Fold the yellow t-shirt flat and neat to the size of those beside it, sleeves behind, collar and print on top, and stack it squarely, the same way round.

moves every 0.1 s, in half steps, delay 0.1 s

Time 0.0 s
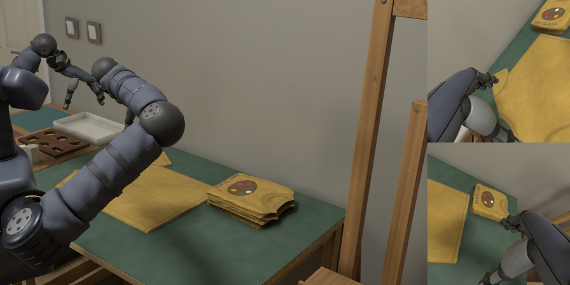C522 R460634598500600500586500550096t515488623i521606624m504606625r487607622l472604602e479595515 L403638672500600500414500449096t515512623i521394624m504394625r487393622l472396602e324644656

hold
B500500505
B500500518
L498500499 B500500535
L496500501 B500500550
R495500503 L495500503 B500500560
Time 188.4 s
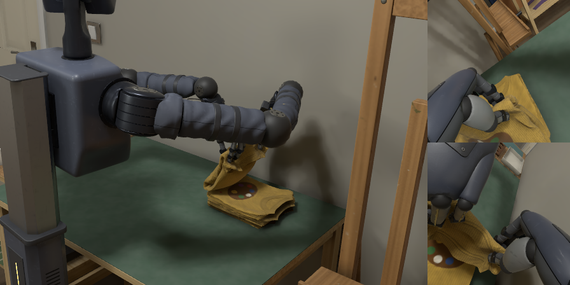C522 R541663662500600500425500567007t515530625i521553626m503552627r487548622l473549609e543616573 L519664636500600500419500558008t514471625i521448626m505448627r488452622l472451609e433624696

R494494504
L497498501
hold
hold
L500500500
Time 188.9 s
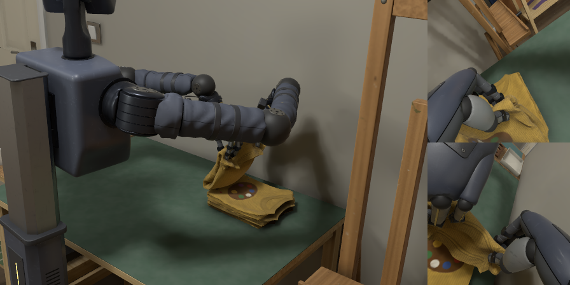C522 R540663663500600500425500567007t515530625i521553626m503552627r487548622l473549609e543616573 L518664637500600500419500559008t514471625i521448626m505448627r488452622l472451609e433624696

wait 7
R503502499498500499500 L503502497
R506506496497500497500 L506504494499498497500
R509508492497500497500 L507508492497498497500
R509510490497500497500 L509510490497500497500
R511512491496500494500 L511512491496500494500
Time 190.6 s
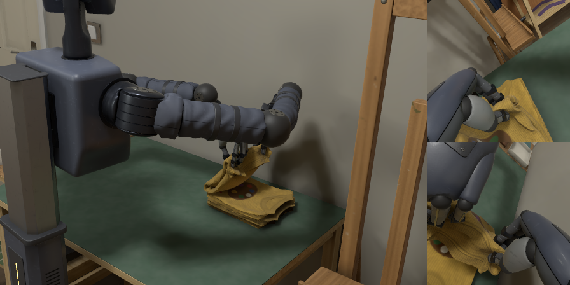C522 R546669659507600493426510566007t515530625i521552626m503552627r487548622l473549609e543617573 L523670633507600494419509558008t514471625i521448626m505448627r488452622l472451609e434630693

R512522489494500492500 L510522489494498494500
R511522491494500492500 L508522490494498492500
R511522491494500494500 L509520492494500492500t507451474
R509522492494500494500 L509522492494500492500
R509522492494500492500 L507520492494500492500
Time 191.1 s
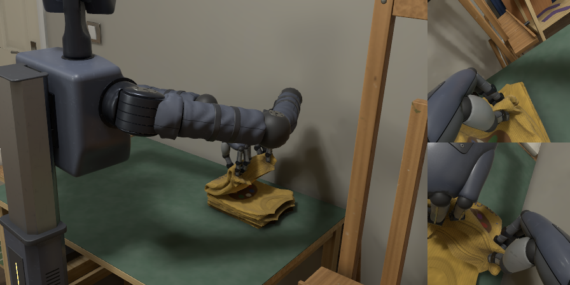C522 R549675656513598488427518566007t515530625i521552626m503552627r487548622l473549609e543618573 L526675630513599489420517557008t514471625i521448626m505448628r488452622l472451609e433636690

R508520494494500492500 L505520491494500494500
R508518494494500494500e499496504 L504518493494500494500
R506516496496500494500e500498506 L504516495496500494500
R504512499497500495500e500498506 L503514497497500495500
R503510499497500497500 L501512496497500497500
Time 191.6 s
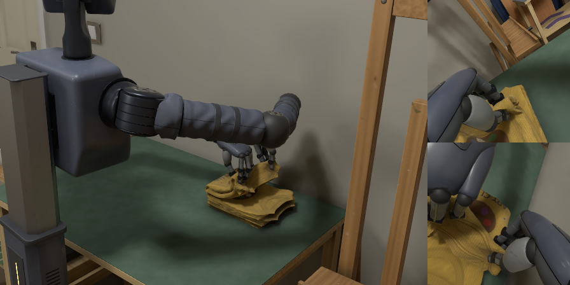C522 R551680654519597484428525565007t515530625i521552626m503551627r487548622l473549609e542618574 L528680628519597485421524556008t514471625i521448626m505448628r488452622l472451609e431641689

L501506498
hold
R500500500
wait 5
L501500498t506456478i497524488m500514492r500503498l499497501
L504500495t503478492i500500499m499495498r500492500l497486502
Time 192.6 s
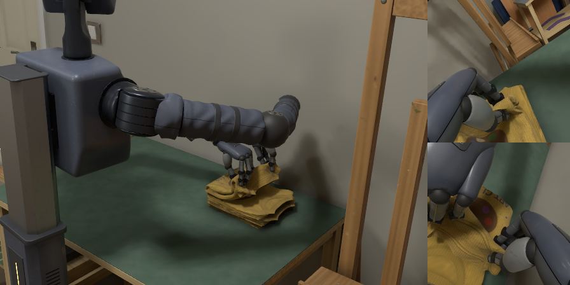C522 R551681654520597483428526564007t515530625i521552626m503551627r487548622l473549609e542618574 L528681628520597483421526556008t514471625i521448626m505448628r487451622l472451610e431641688

L506500494t501508499i500478500m498476498r499475501l498473502
L506500496t500521499i499475499m498475498r500468500l501467499
L506500496t500526500i498474497m499480498r501473498
L506500496t500518500i499484498m500487499r501487498l503490498
L506500496t500505500i500494499m500494499r501496499l501496499
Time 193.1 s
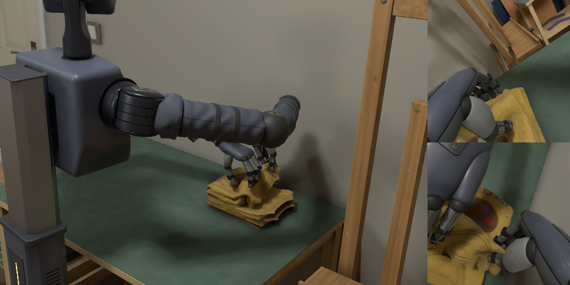C522 R552681654520597483428526564007t515530625i521552626m503551627r487548622l473549609e542618574 L530682626520597483421526556060t515492624i520416625m504418625r487416622l472415610e433641687

L506498496t500499500m500498500
L506498496
L506500496
L504500495
L504500495
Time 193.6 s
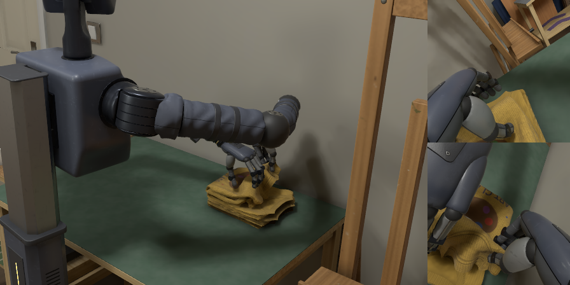C522 R552681654520597483428526564007t515530625i521552626m503551627r487548622l473549609e542618574 L532681625520597483421526556060t515491624i521415625m504416625r488416622l472413609e434641686

L506500496
L506500496
L506498496
L506498496
L506500496
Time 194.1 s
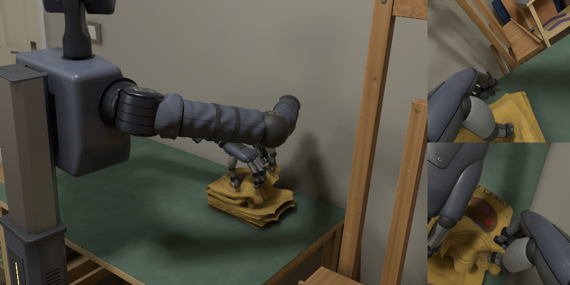C522 R552681654520597483428526564007t515530625i521552626m503551627r487548622l473549609e542618574 L533681624520597483421526556060t515491624i521415625m504416625r488416622l472413609e436641684

L504500495
hold
hold
L500500500
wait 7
L501502498t500506500i500495500m500494500r500494500l501497500
R500502500 L501504498501500503500
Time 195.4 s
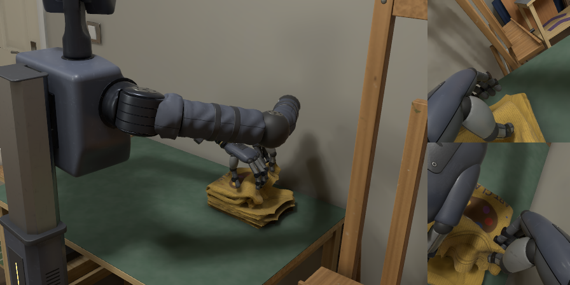C522 R552681654520597483428526564007t515530625i521552626m503551627r487548622l473549609e542618574 L534682623520597483421526556062t515492624i521414625m504415625r488414622l472412609e437641683

L503504497503500503500
R501504498 L503504497503500503500l500497499
R501504498 L503506497503500503500
R501504498 L503508497505500504500
R501504498 L503508497505500504500
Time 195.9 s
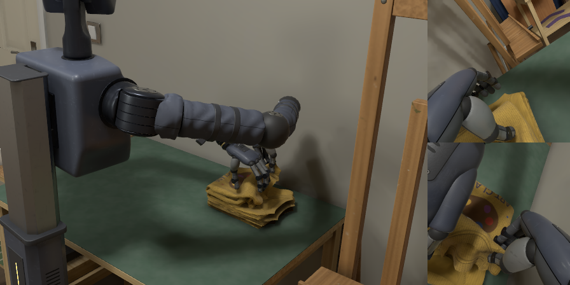C522 R552682654520597483428526564007t515530625i521552626m503551627r487548622l473549609e542618574 L535684622516598487420521557071t515497624i521411625m504410625r488410622l473408608e439640682

R503506499 L501510496503500505500
R503506499 L501510498503500505500
R500506500 L500510500503500503500e507492498
R500506500 L500510500503500503500e508488501
R501506498 L500510500503500503500e508486501
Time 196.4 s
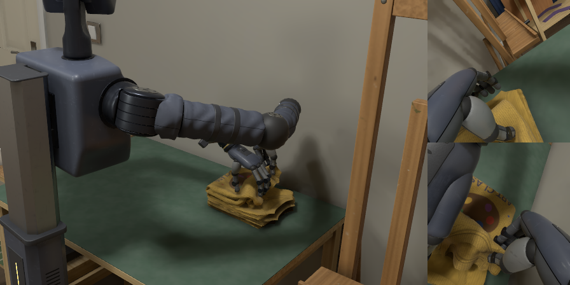C522 R552684654520597483428526564007t515530625i521552626m503551627r487548622l473549609e542619574 L535686622512599489420516557071t515497624i521411625m504410625r488410622l473408608e441639680

R501504498 L500510500503500503500e508486501
R503504499 L500512500e506488500
R501504498 L499510502503500503500
R500504500 L501508503
R500504500 L499508502501500503500
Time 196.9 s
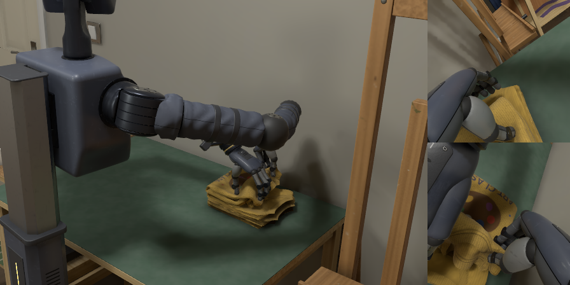C522 R553685653520597483428526564007t515530625i521552626m503551627r487548622l473549609e542620574 L535689622510599492419512558071t515497624i521411625m504410625r488410622l473408608e443636680

R500504500 L500508500501500503500
L500506500
R501502498 L499506502502500501500
hold
hold
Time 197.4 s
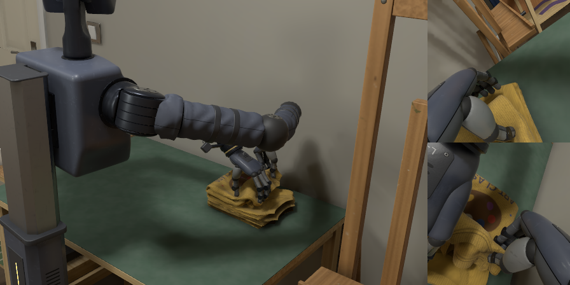C522 R553686653520597483428526564007t515530625i521551626m503551627r487548622l473549609e542620574 L535691623508599493419511558071t515497624i521411625m504410625r488410622l473408608e443636679

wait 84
L500504500501500503500t500494500i500507500m500505500r500505500l500504501
L499508502503500503500
L499508502503500503500t500494500i500507500m500505500r500505500l500506501
L499508502503500503500t500495500i500506500m500505500r500505500l500505500
L499506502503500505500t500495500i500505500m500505500r500505500l500505500
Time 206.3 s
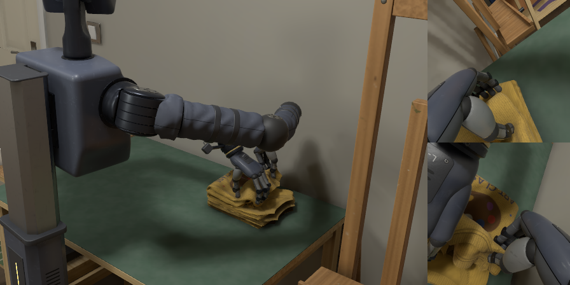C522 R553686653520597483428526564007t515530625i521551626m503551627r487548622l473549609e542620574 L535693623506600495419507558058t515490624i521419625m504416625r488416622l473415609e444636678

L499504504t500495500i500505500m500505500r500505500l499504500
Lt500495500i500504500m500505500r500505500l499504500
L497500503t500496500i500505500m500505500r500505500l500504500
L495500503t500496500m500505500r500505500l500504500
L495500503499500497500t500496500i500504500m500505500r500505500l500505500
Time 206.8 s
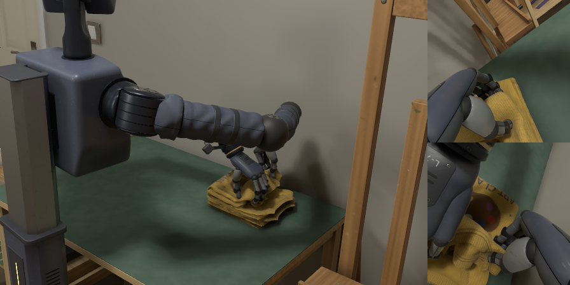C522 R553686653520597483428526564007t515530625i521551626m503551627r487548622l473549609e542620574 L534693624504600496419506558044t515484624i521426625m504424625r488424622l472422609e444636678

L495500503t500496500i500504500m500505500r500505500
L497500503t500496500m500505500r500505500l500505500
L497500503499500497500t500496500i500504500m500505500r500505500l500505500
L497500503t500496500m500505500r500505500l500505500
L495500503t500495500i500504500m500505500r500505500l500505500
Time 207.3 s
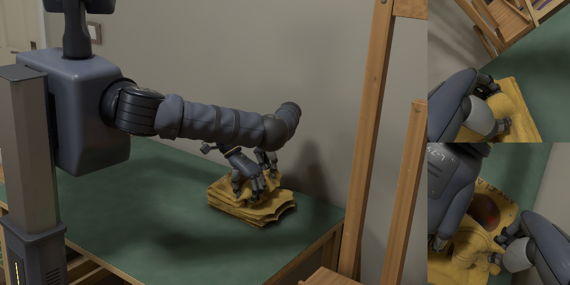C522 R553686653520597483428526564007t515530625i521551626m503551627r487548622l473549609e542620574 L533693625506600495419508558033t515480624i521432625m504432626r488432622l472429609e442637680

L495500503498500499500t500495500i500504500m500506500r500505500l500505500
L494500504t500495500m500506500r500505500l500505500
L494500504499500497500t500495500i500504501m500506500r500505500l500506500
L495500503499500497500t500494500i500504501m500506500r500505500l500506500
L495500503t500494500i500505500m500506499r500505500l500506500
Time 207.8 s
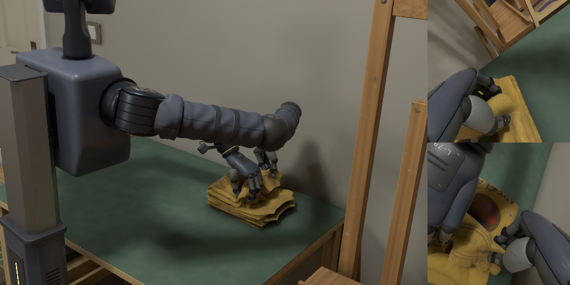C522 R553686653520597483428526564007t515530625i521551626m503551627r487548622l473549609e542620574 L532693625508600494419510558021t515474625i521437626m504439626r488439622l472438609e441638682

L494500504498500499500t500493499i500507499m500507499r500505500l501506500
L494502504499500497500t500493499i500507499m500507499r500506500l501506500
L494502504499500497500t500493500i500506500r500506500l500506500
L492500504t500498500i500505500m501507499r500506499l500506500
L492500504498500499500i500506500m501507499r500506499l500506500
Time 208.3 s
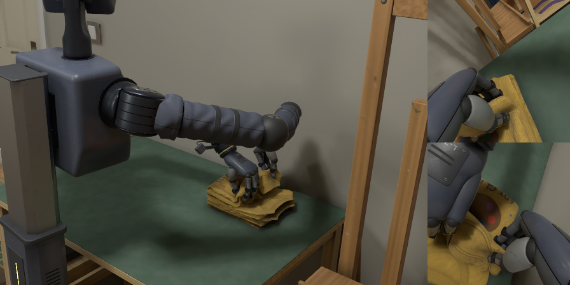C522 R553686653520597483428526564007t515530625i521552626m503551627r487548622l473549609e542620574 L531693627509599493419512558013t514472626i521444626m504445627r488447622l472446610e439638683

L492500506i500508499m500508499r500506499
L492500506499500497500i500508498m500507499
L492502504t502482496i499508497m500505497
L495502503498500499500t504464488i498515494m501509495
Lt507449477i497521489m502513492
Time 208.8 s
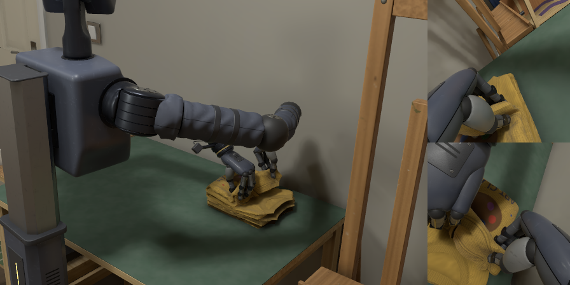C522 R553686653520597483428526564007t515530625i521552626m503551627r487548622l473549609e542620574 L529693628511599491420514558010t513474626i520451625m503449626r487451622l472450610e436639685

Lt508448473i498524487
Lt508449474m503515492
L498500499500498500500i497526486
Lt508450474m504516491l501501499
Lm502518491r502508496
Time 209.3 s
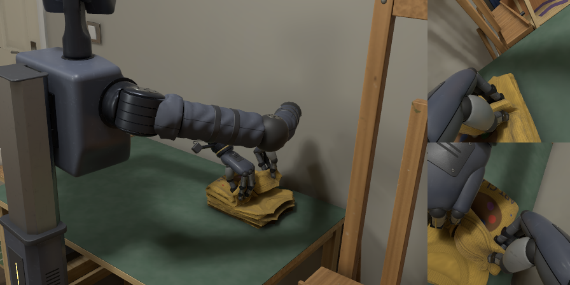C522 R553686653520597483428526564007t515530625i521552626m503551627r487548622l473549609e542620574 L529693628511599491419514558008t514471625i521449626m504447627r487450622l472450609e436639685

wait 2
R502498501 L500498500t507450473m501518490r501506497
R503496499 L500494500i496527486
R503492499501498498500 L500490500498500499500
R505492497 L498486499499500497500
R505490497 L499484497499498497500
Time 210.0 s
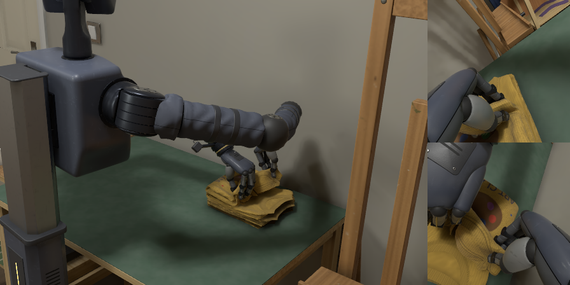C522 R553685653520596483428526564007t515530625i521552626m503551627r487548622l473549609e542620573 L529692628511599491420514558008t514471625i522449626m503448628r487451622l472450609e436639686

R507490498 L501484496497498497500t508449473
R508490496 L503484497
R508492494 L503484497499500497500
R508492494 L504484495497500497500i496528485
R510494495 L503484492497498497500
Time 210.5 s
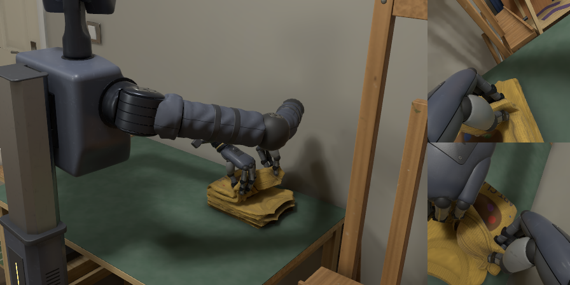C522 R555683651520597484428526564007t515530625i521552626m503551627r487548622l473549609e542619572 L530687627514598488420518557008t514470625i522449626m503448628r487451622l472450609e436638686

R511496493 L503484492497498497500
R511498491 L504486493e503492503
R511498491 L507490492497500497500e504494501
R513498492 L507490492497498495500
R513496492 L507492492497498495500
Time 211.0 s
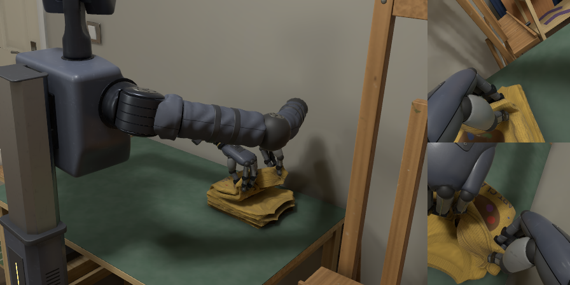C522 R558682650520597484428526564007t515530625i521552626m503551627r487548622l473549609e543619571 L532684625516598486420521557008t514470625i521448626m503448628r487451622l472450609e437637686

R511498491 L508492490497500497500
R511498491 L508492488497500497500
R514498490 L511492487497498497500
R514498490 L511494485497498497500
R513500492 L511494485497498495500
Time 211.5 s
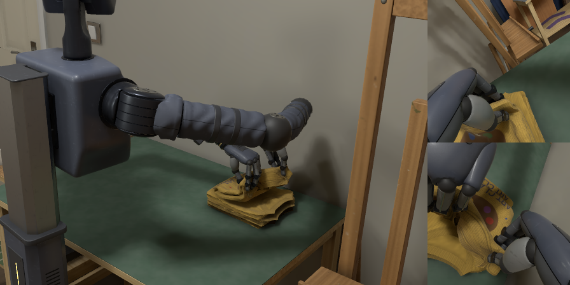C522 R561681647520596483428526564007t515530625i521552626m503551627r487548622l473549609e543618570 L534682623519597484421525556007t514470625i521448626m503448628r487451622l472449610e438637684

R513500492 L511494487497500495500
R511500491 L511494487497500497500
R511500491 L511496485497498497500
R511500491 L511496485497498497500
R511500493 L511496487
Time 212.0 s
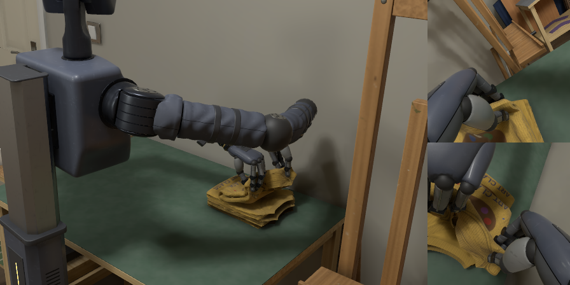C522 R564681645520596483428526564007t515530625i521552626m503551627r487548622l473549609e543618569 L538682619522596482422528555007t514470625i521448626m503448628r487451622l472449609e440638682

R508500494 L508498488499500497500
R508500496 L506498489
R506500496 L505498491499498497500
hold
hold
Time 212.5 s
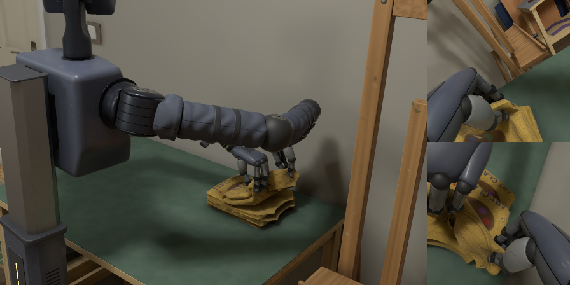C522 R565681644520597483428526564007t515530625i521552626m503551627r487548622l473549609e544618568 L540681617523595481422530555007t514470625i521448626m503448628r487451622l472449609e442639680

R502502501
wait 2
Lt507451475i496527486l500501500
L501500496t505465486i498514494m501506495r500496500l498492502
L502498494t502497498i500486501m500482499r499475502l498479503
L502498494t501522500i500469500m501470500r499465500l500465499
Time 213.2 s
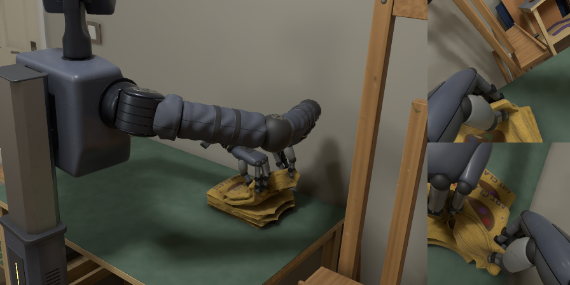C522 R566681644520596483428526564007t515530625i521552626m503551627r487548622l473549609e544618568 L540681617523595481422530555011t513468625i520444627m503442628r486442624l470440612e442639679

L501498496t502529500i501469499m501470498r501473498
R498500499500500500500 L503498497t501528499i500474497m501480497r502488498l501484497
L504498495t500510498i500489498r501493498l502494499
L504498495t500501499i500497499m500498499
L504498495l501498499
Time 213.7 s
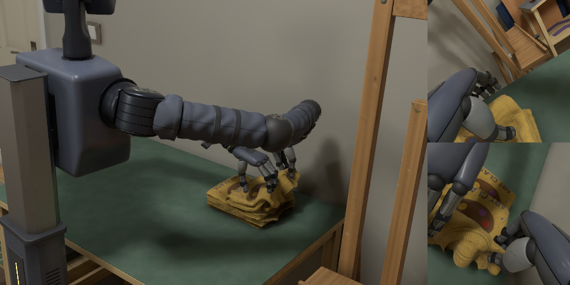C522 R566681644520597484428526564007t515530625i521551626m503551627r487548622l473549609e544618568 L541681615524595481422530555070t515496624i521411625m504411625r487413621l472411609e443639678

L505498497r500499500
L505498497499502497500
L504498495l500499500
L502498494500500500500
L503498497
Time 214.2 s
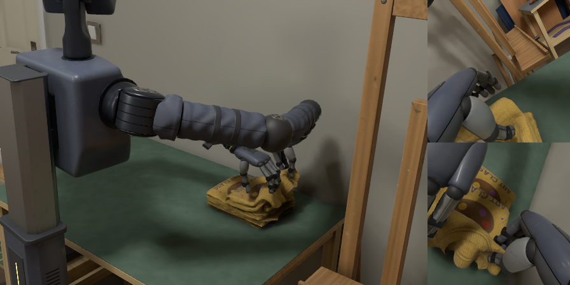C522 R566681643520597484428526564007t515530625i521551626m503551627r487548622l473549609e544618568 L542680614524595480423531555069t515495624i521411625m504412625r487411621l472409609e444639677

L503498497
L504498495
hold
L503498497
hold
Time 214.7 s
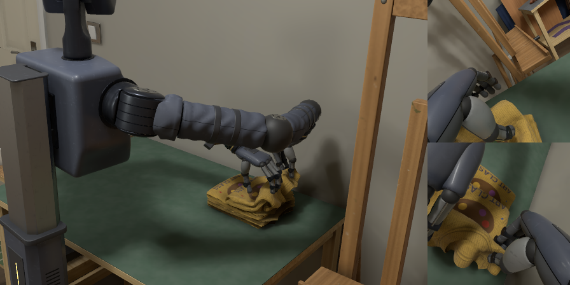C522 R566681643520597484428526564007t515530625i521551626m503551627r487548622l473549609e544618568 L544680613524595480422531555069t515495624i521411625m504412625r487411621l472409609e445638676

L501500498
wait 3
Rt505545478i497477489m502488493r500503501l498503501
Rt502521493i500502500m501507499r499514502l498513503
Rt500489499i500526501m500531501r499530502l497530502
Rt499475499i499534499m499530499r499532500l501533499
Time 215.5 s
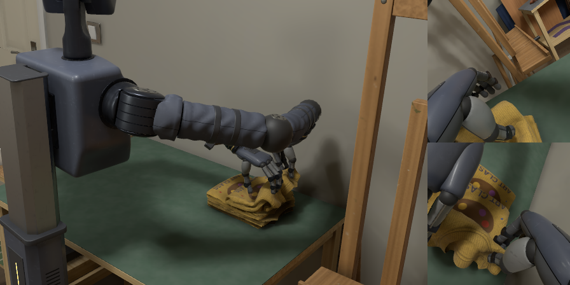C522 R566681643520597484428526564010t516532625i522557627m505558627r487556623l470558612e544618568 L544680613524595480422531555069t515495624i521411625m504412625r487411621l472409609e445638676

Rt499468499i498531496m500524497r501521499l501523498
Rt500481499i499517497m500512497r501511498l502511498
Rt500495499i500504499r501507498l502506498
Rt500501500m500502500
R500500500502500501500
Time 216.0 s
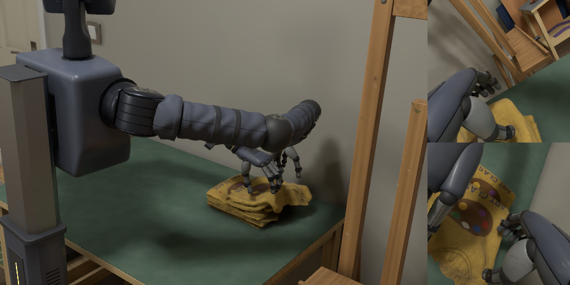C522 R566681643520596483428526564069t515505624i521589625m504588625r487587622l472587610e543618568 L544680613524595480422531555069t515495624i521411625m504412625r487411621l472409609e445638676

Rr500501500
R501498498
R503498499l499504499
R503498499
R503498499
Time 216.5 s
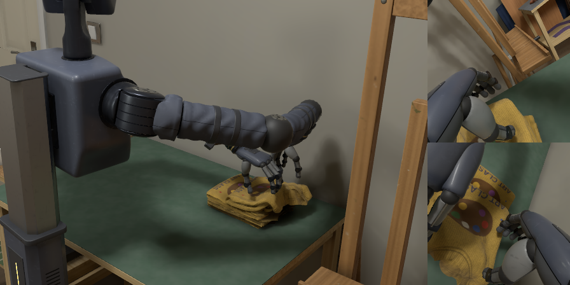C522 R566681643520597484428526564068t515505624i521588625m504588625r487589621l473589609e544618568 L544680613524595480422531555069t515495624i521411625m504412625r487411621l472409609e445638676

hold
R503498499
hold
R501498498
R501498496
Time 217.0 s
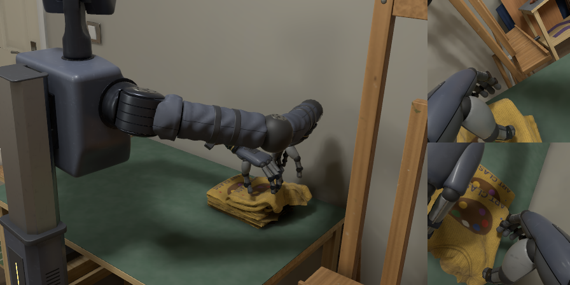C522 R567680643520597484428526564068t515505624i521588625m504588625r487588621l473590609e544618568 L544680613524595480422531555069t515495624i521411625m504412625r487411621l472409609e445638676

R503498497500502500500
hold
hold
R501500498
R503498499
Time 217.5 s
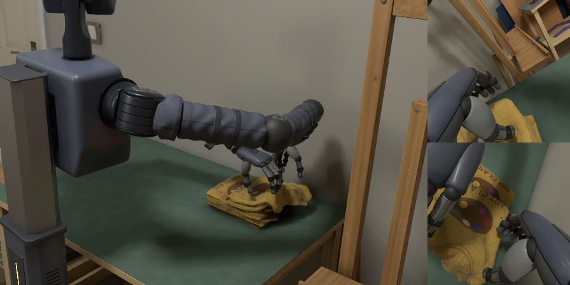C522 R567680642520597484428526565068t515505624i521588625m504588625r487588621l473590609e544618567 L544680613524595480422531555069t515495624i521411625m504412625r487411621l472409609e445638676

hold
hold
R500500500
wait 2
L497498495503500497500
L494498492506502494500
L493500489509502492500
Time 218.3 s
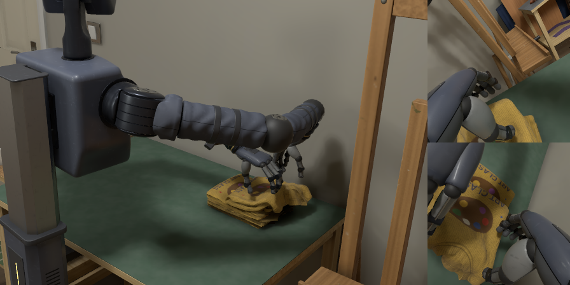C522 R568680642520597484428525565068t515505624i521588625m504588625r487588621l473590609e544618567 L543680612526595482423532556069t515495624i521411625m504412625r487411621l472409609e445638676

L492502487511500491500
L492500485514500490500
L491500482515502488500
L490500480515502486500
L489502482517502487500
